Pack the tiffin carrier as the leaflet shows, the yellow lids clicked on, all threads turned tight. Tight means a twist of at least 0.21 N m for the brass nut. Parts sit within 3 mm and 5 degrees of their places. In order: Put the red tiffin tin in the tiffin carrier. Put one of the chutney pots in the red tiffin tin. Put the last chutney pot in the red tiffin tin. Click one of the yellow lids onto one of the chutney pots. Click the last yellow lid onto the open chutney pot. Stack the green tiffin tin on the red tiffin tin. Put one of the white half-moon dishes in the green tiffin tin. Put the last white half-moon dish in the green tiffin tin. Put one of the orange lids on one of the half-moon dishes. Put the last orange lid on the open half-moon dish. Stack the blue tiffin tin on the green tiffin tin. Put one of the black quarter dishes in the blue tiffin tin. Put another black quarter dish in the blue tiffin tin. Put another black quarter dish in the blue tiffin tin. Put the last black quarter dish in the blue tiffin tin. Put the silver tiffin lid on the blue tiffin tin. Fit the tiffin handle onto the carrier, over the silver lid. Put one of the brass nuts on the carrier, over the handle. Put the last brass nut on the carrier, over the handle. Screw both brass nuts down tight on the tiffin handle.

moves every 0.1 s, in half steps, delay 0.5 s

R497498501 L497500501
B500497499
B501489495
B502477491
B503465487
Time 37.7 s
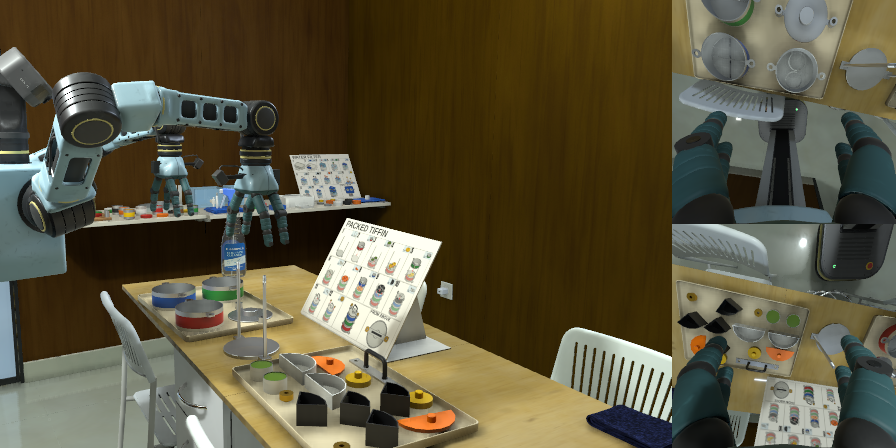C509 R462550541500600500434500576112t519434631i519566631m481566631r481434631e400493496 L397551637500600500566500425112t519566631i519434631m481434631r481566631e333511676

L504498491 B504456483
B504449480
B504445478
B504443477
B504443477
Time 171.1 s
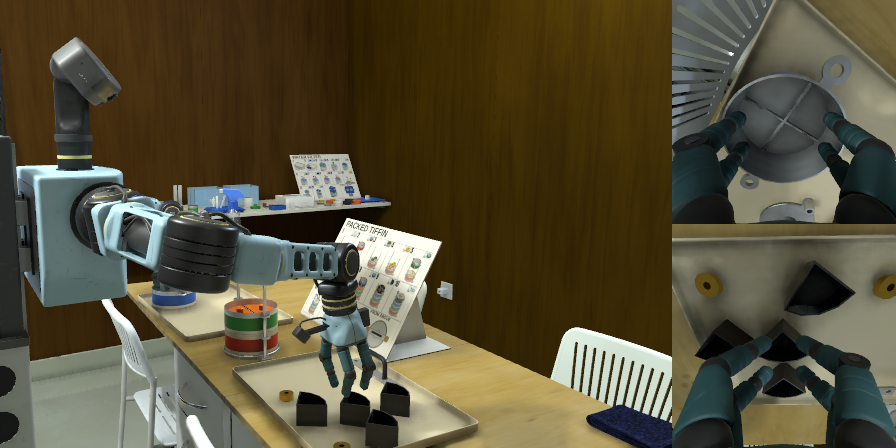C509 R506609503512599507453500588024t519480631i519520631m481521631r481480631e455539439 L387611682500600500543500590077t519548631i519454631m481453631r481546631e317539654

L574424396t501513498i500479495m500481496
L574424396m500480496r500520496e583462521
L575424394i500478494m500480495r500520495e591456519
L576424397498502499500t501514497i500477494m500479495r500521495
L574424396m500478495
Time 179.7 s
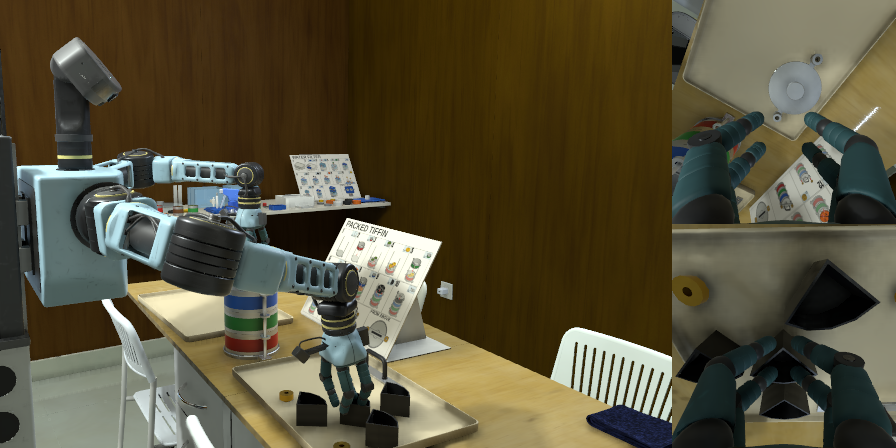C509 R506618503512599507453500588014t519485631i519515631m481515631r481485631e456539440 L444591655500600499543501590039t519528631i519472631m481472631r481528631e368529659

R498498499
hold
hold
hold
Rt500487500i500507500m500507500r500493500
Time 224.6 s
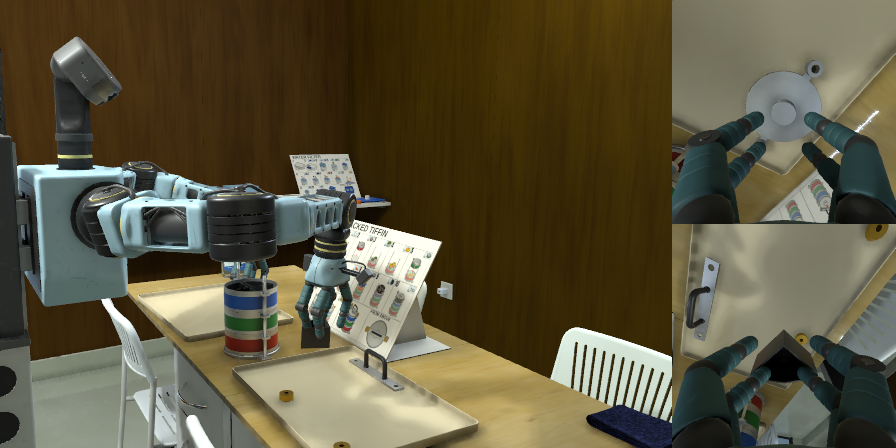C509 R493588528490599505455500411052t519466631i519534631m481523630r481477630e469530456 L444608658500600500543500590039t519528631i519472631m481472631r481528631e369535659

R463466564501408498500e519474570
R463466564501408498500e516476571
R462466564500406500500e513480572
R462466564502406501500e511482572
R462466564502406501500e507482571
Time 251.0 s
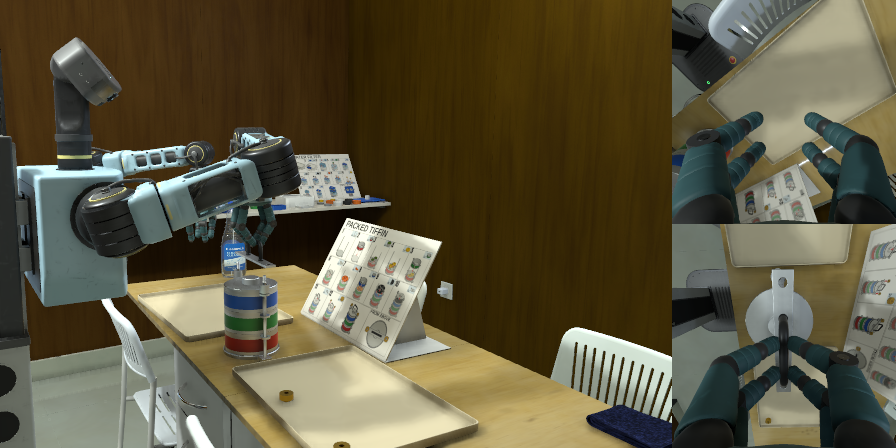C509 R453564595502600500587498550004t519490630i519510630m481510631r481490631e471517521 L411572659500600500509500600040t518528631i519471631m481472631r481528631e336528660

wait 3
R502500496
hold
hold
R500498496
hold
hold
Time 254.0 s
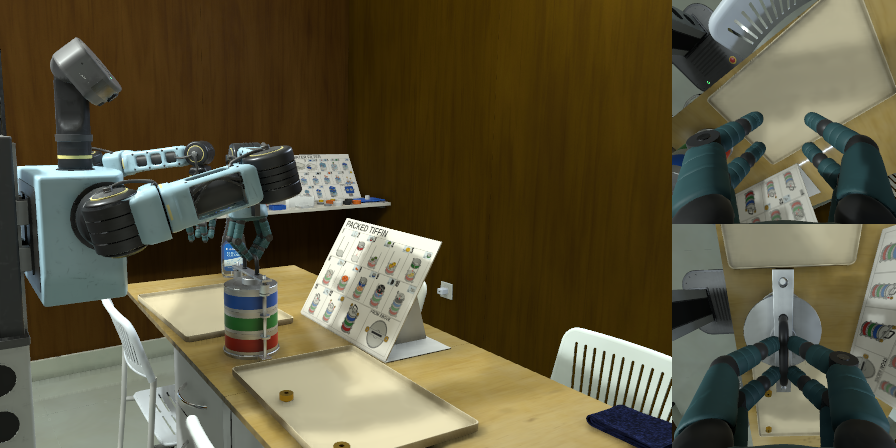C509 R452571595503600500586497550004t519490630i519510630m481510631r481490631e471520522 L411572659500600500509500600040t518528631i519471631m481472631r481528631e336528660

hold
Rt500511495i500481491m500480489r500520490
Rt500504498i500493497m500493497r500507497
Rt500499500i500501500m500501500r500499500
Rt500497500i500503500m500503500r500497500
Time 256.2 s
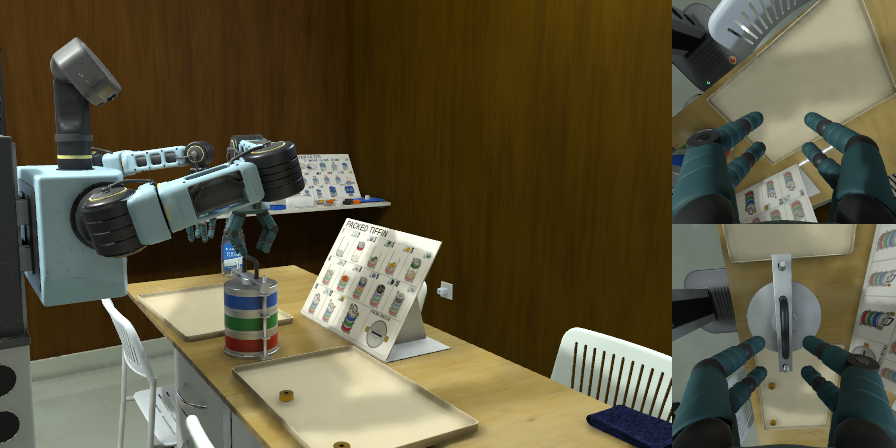C509 R456566584503600500590498543037t519473631i519527631m481527631r481473631e474518513 L411572659500600500509500600040t518528631i519471631m481472631r481528631e336528660

R544554381499526502500e492530377
R544554381499526502500
R542556380499528502500 L499498497500500500500
R542560385499528502500
R538570394499526502500
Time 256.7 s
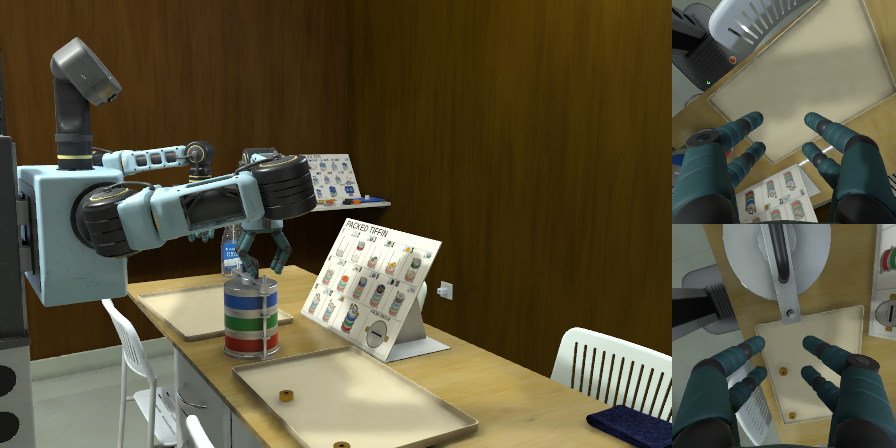C509 R464575563502600501596498528037t519473631i519527631m481527631r481473631e478523488 L411572659500600500509500600040t518528631i519471631m481472631r481528631e336528660

R533582407499524502500
R525594428
R517598448498510499500
R509588469
R504570484
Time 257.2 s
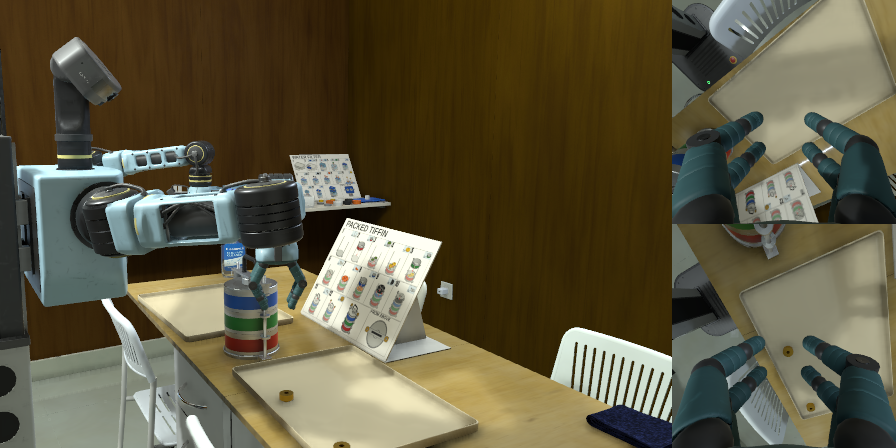C509 R474587540500600501600500509037t519473631i519527631m481527631r481473631e473531463 L412571659500600500509500600040t518528631i519471631m481472631r481528631e336528660

R501542494
R499520497
hold
hold
hold
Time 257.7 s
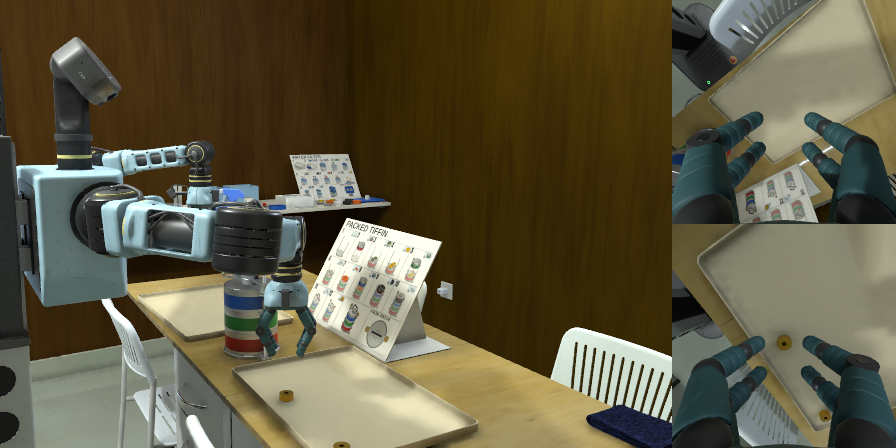C509 R478607529500600500600500501037t519473631i519527631m481527631r481473631e468538454 L412571659500600500509500600040t518528631i519471631m481472631r481528631e336528660

hold
hold
R497498501
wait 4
R497516501
R497534501
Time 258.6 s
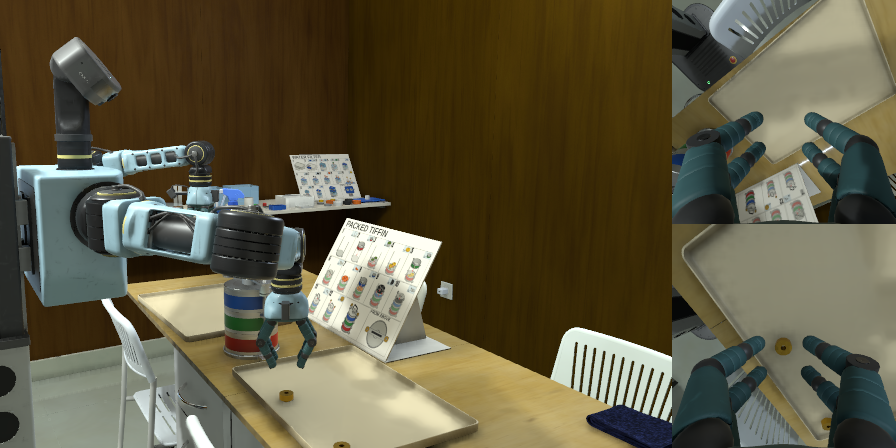C509 R477608529500600500600500501037t519473631i519527631m481527631r481473631e468538454 L412571659500600500509500600040t518528631i519471631m481472631r481528631e336528660

R497558501e510510516
R498574499e510514516
R498570499e509514513
R498558499e507516513
R498536499e504512509
Re503504504
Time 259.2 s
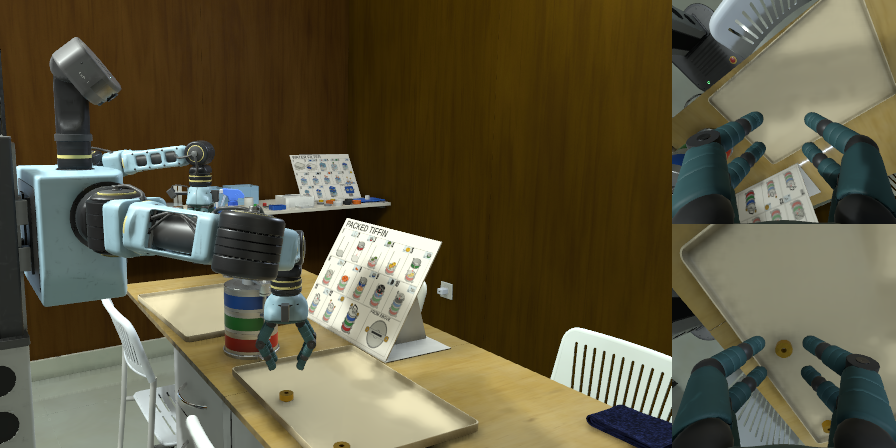C509 R477613530500600500600500501037t519473631i519527631m481527631r481473631e469540456 L412571659500600500509500600040t518528631i519471631m481472631r481528631e336528660

hold
R499500497
hold
hold
Rm500491501r500509501
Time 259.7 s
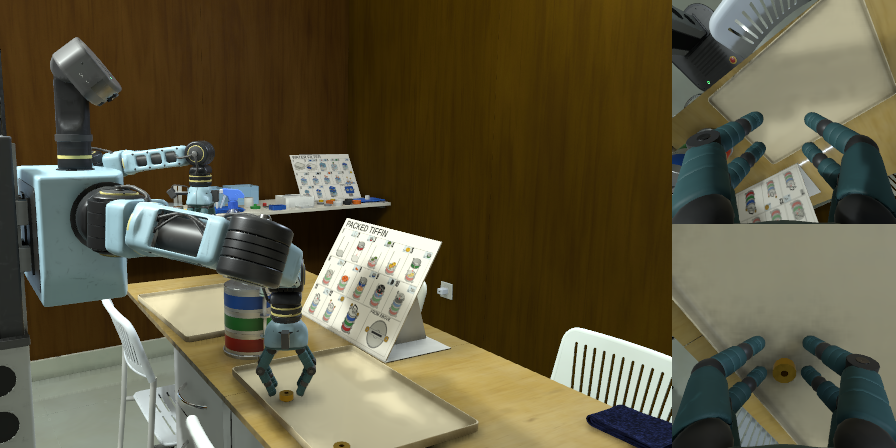C509 R477624530500600500600500501037t519473631i519527631m481527631r481473631e471542458 L412571659500600500509500600040t518528631i519471631m481472631r481528631e336528660

hold
Rm500490500r500509501
Rm500489499r500511499
Rm500488498r500511499
Rm500487498r500513498
R498500499
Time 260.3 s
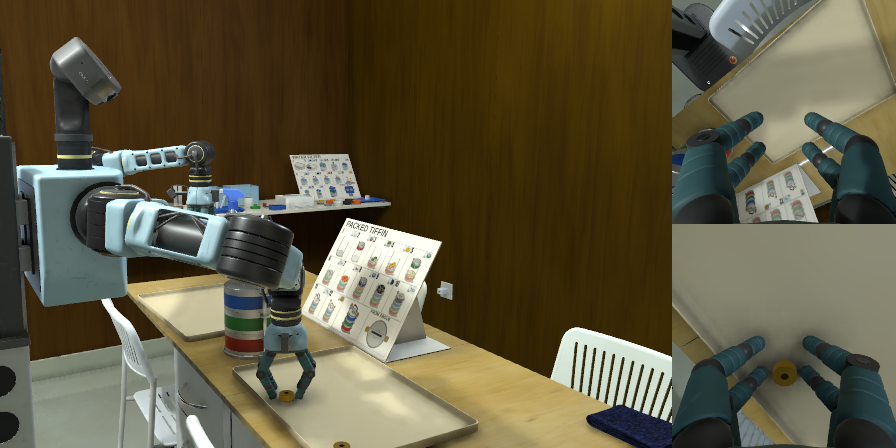C509 R477624529500600500600500501037t519473631i519527631m481521632r481478632e470542458 L412571659500600500509500600040t518528631i519471631m481472631r481528631e336528660

Rr500512497
hold
hold
hold
Rr500503499
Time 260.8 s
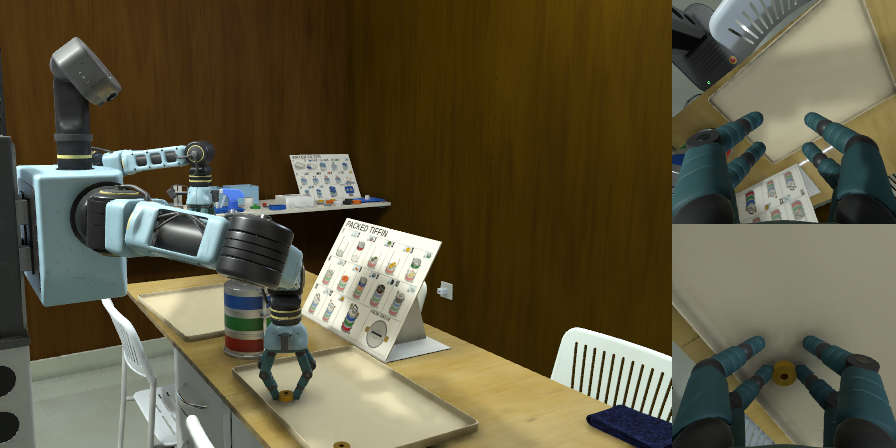C509 R477624530500600500600500501037t519473631i519527631m481519634r481481634e471542458 L411571659500600500509500600040t518528631i519471631m481472631r481528631e336528660

hold
hold
Rm500520500r500481500
R498496499
R498480499r500484500
R498460499m500507500
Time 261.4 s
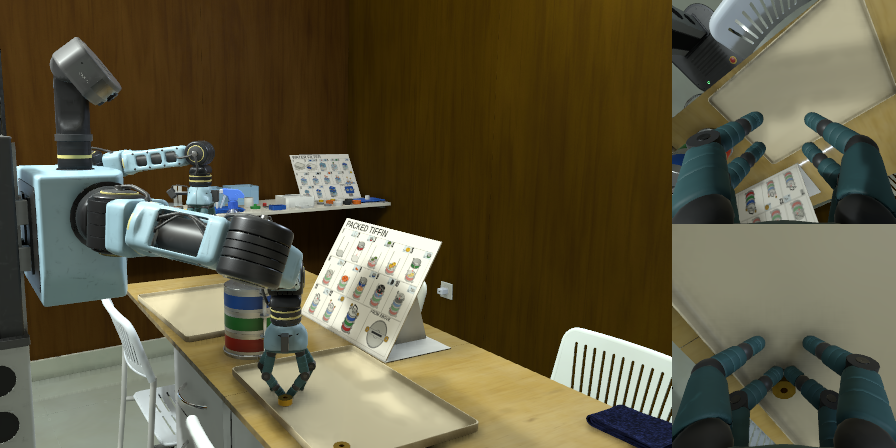C509 R477624530500600500600500501037t519473631i519527631m481507631r481492631e471542458 L412571659500600500509500600040t518528631i519471631m481472631r481528631e336528660

R498440499
R498428499
R501428498
R498438499
R498460499
R498478499
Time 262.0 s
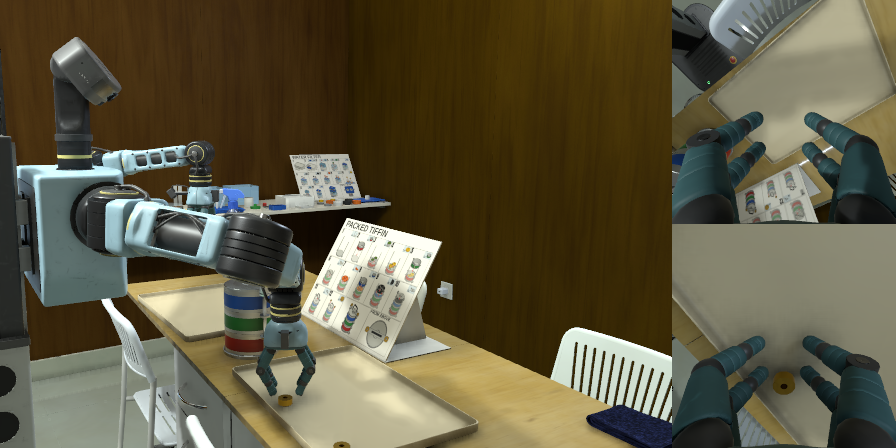C509 R477620530500600500600500501037t519473631i519527631m481526631r481474631e470541457 L412572659500600500509500600040t518528631i519471631m481472631r481528631e336528660

hold
hold
hold
R509500482500508500500
R519498462500516500500
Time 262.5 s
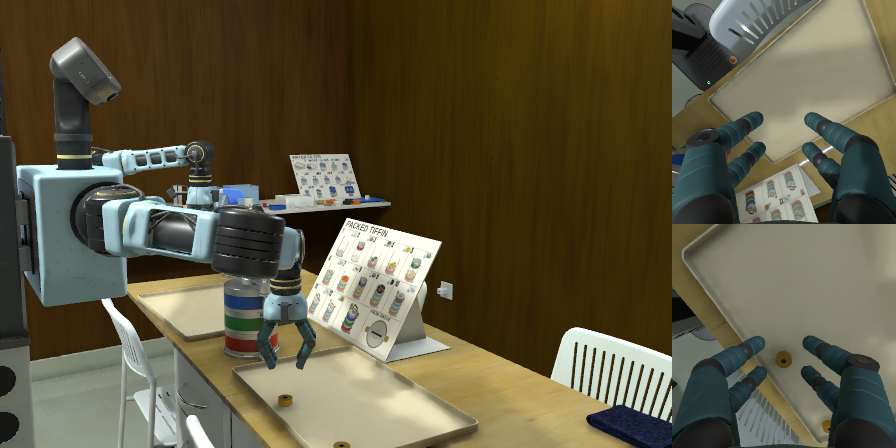C509 R477608530500600500600500501037t519473631i519527631m481527631r481473631e469538455 L412571659500600500509500600040t518528631i519471631m481472631r481528631e336528660

R534496436500530500500
R546494413500540500500
R555494398500550500500
R560494389500554500500
R561494387500554500500
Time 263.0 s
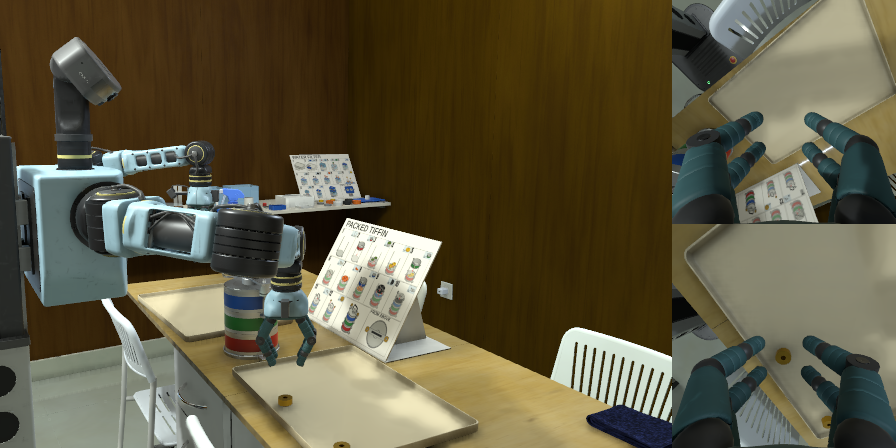C509 R478607527500600500600500498037t519473631i519527631m481527631r481473631e467538453 L412572659500600500509500600040t518528631i519471631m481472631r481528631e336528660

R562494385498554499500
R562492385498554499500
R561492387498554499500
R560494389498554499500e463504479
R556498396498552499500e473506487
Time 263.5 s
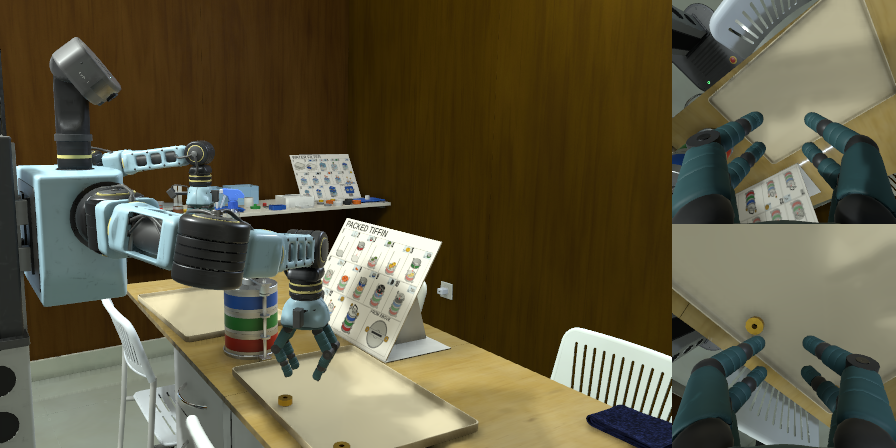C509 R491606505500600501592501461037t519473631i519527631m481527631r481473631e455539440 L412571659500600500509500600040t518528631i519471631m481472631r481528631e336528660

R542510420498540499500e484508492
R526522448498524499500
R513520475
hold
hold
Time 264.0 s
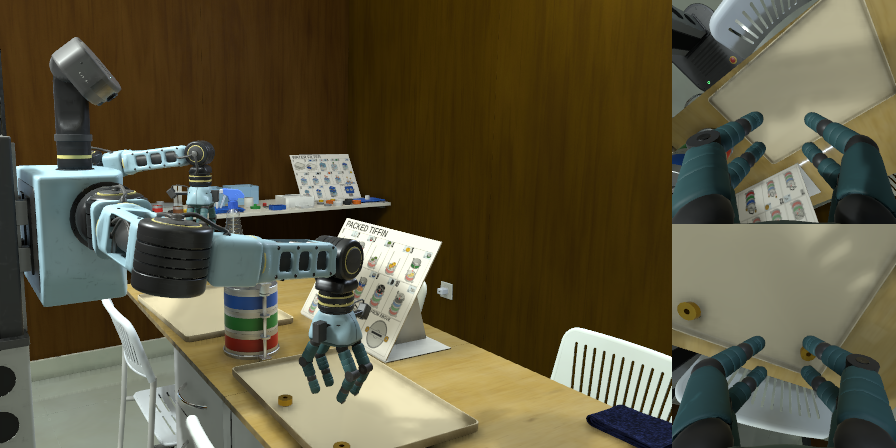C509 R504605483500600500571501430037t519473631i519527631m481527631r481473631e446539434 L412571659500600500509500600040t518528631i519471631m481472631r481528631e336528660

R498500499
hold
hold
R499516502
R498534504
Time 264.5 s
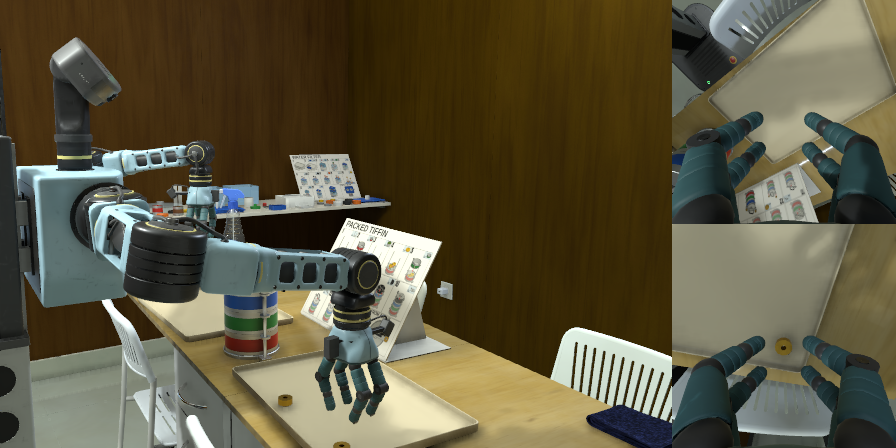C509 R506608478500600500566500425037t519473631i519527631m481527631r481473631e446540433 L412571659500600500509500600040t518528631i519471631m481472631r481528631e336528660

R498558504
R499572502
R497570501
R498556499
R497534501
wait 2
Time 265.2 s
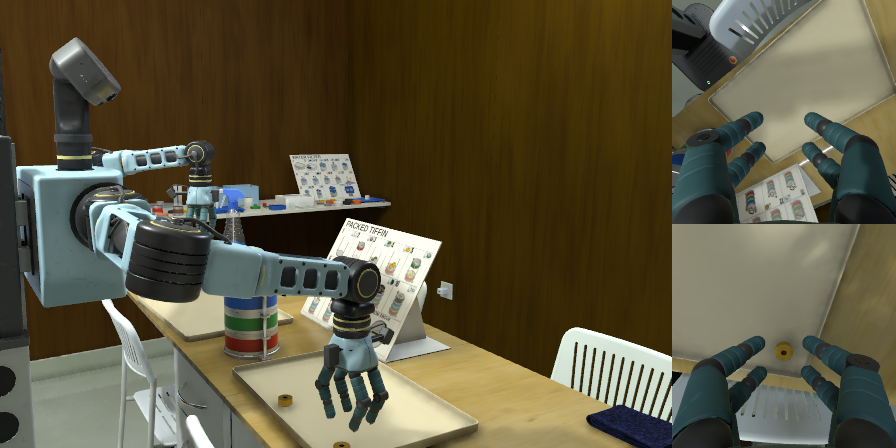C509 R506616479500600499566500425037t519473631i519527631m481527631r481473631e448540435 L412571659500600500509500600040t518528631i519471631m481472631r481528631e336528660

R498500499
hold
hold
Rm500490501r500509501
hold
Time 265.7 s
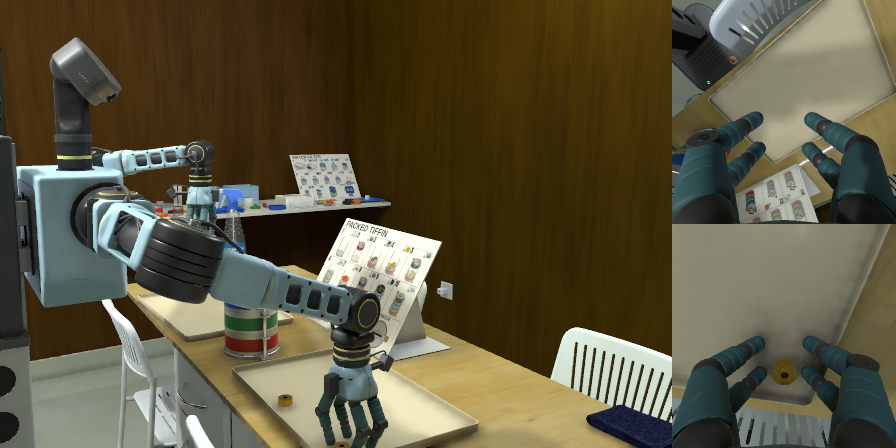C509 R506624479500600500566500425037t519473631i519527631m481527631r481473631e450540436 L412571659500600500509500600040t518528631i519471631m481472631r481528631e336528660

Rm500490500r500509501
Rm500490499r500511499
Rm500487498r500511499
Rr500512498
hold
Rr500512497
hold
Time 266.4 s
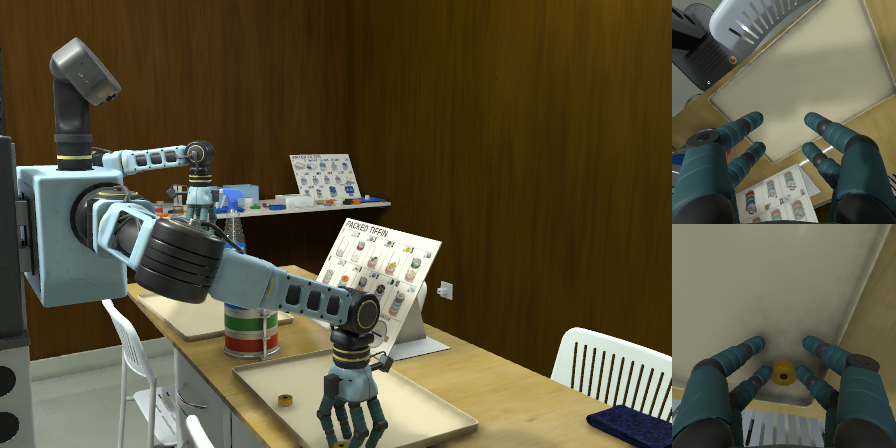C509 R506624479500600500566500425037t519473631i519527631m481519633r481480633e450540436 L412571659500600500509500600040t518528631i519471631m481472631r481528631e336528660

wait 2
R498480499
R498456499
R497422501
R496398504500502500500
R491386513
R486384524500500500500
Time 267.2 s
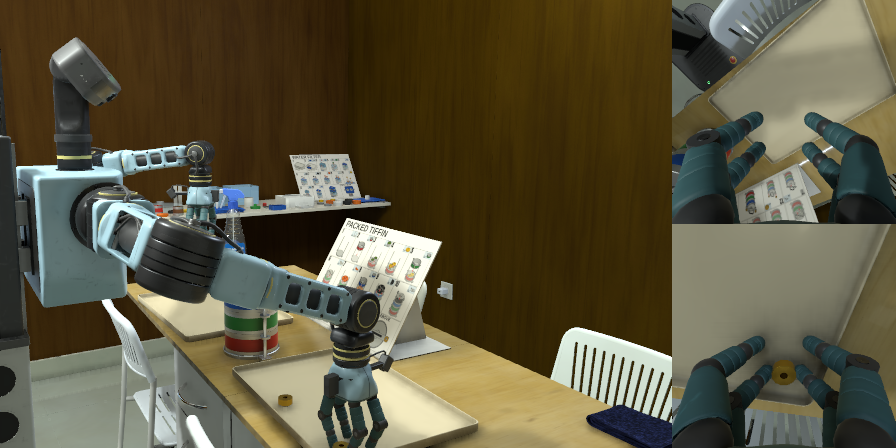C509 R506623479500600500566500425037t519473631i519527631m481518634r481481634e449540436 L412571659500600500509500600040t518528631i519471631m481472631r481528631e336528660

R479390543500494500500
R470398561500488500500
R461410583500480500500
R452424601499474502500
R445442614499472502500
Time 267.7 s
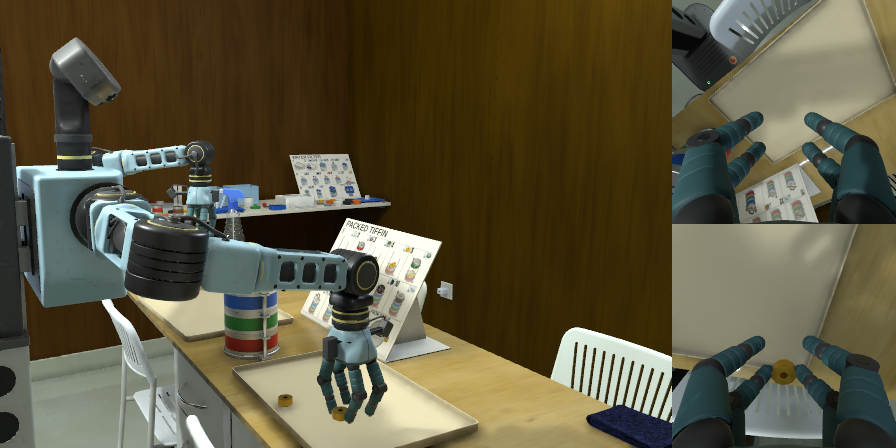C509 R505604480500600500565500424037t519473631i519527631m481518634r481481634e446539433 L412571659500600500509500600040t518528631i519471631m481472631r481528631e336528660

R442456621501472503500
R440464624502472501500e564480555
R439468626502472501500e569474563 Le501494498
R438468628502472501500 L498500499
R437470625500472500500
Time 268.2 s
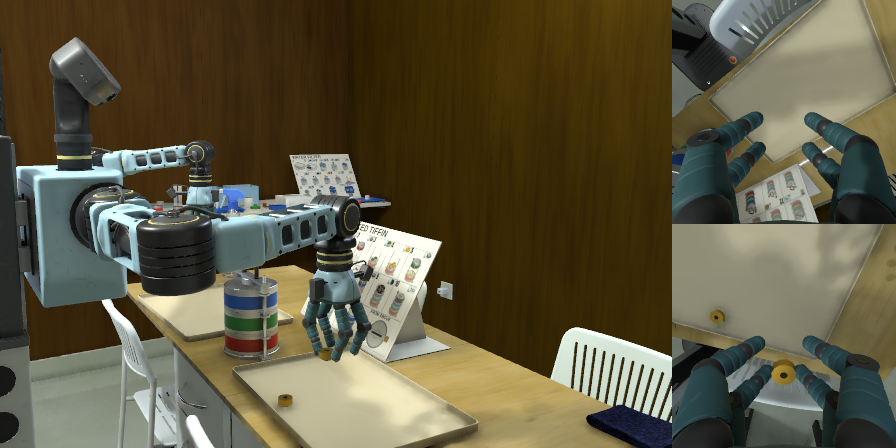C509 R498586497501600499575499434037t519473631i519527631m481518634r481481634e451537437 L412571659500600500509500600040t518528631i519471631m481472631r481528631e336528660

R437468625500474500500
R437470625502474501500
R439470626502472501500e555464613
R438470628502472501500
R437470627502472501500
